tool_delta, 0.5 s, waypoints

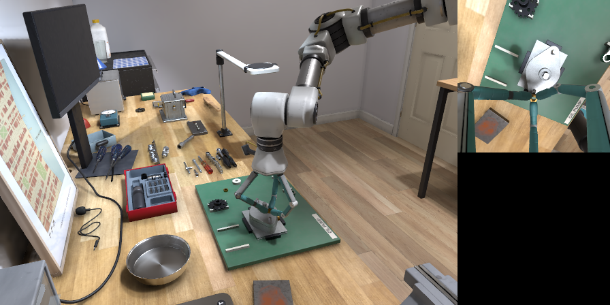R 77 543 735, 0 100 0, 98 0 19, 9, tips 0 -11 166, 9 5 167, -9 5 167. Base. Camera 605, -2 43 90, 100 5 0

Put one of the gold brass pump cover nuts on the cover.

R500500516500500500491t500503498i495498498m504498498
